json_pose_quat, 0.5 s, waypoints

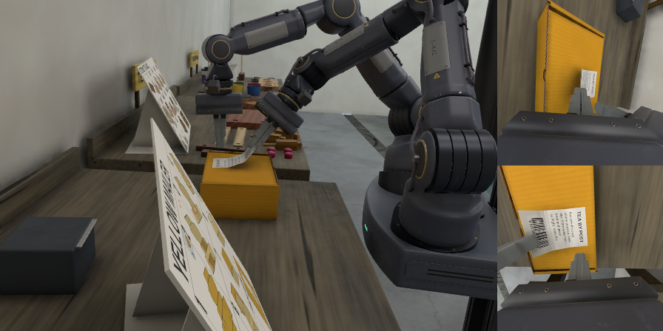R 539 -49 116, -7 3 -100, 98 21 -6, 0. L 451 -24 125, 52 38 -76, 77 17 62, 0. Base. Camera 284 1014 394, 16 -94 -29, -98 -18 5
{"right": {"position": [0.539, -0.049, 0.116], "rotation": [0.037, -0.629, -0.776, 0.009], "gripper": 0.000}, "left": {"position": [0.451, -0.024, 0.125], "rotation": [0.104, 0.554, 0.757, 0.330], "gripper": 0.000}, "base": [0.000, 0.000, 0.000]}

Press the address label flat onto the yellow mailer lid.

{"right": {"position": [0.523, -0.001, 0.093], "rotation": [0.037, -0.629, -0.776, 0.008]}, "left": {"position": [0.445, -0.026, 0.107], "rotation": [0.103, 0.554, 0.757, 0.330]}}
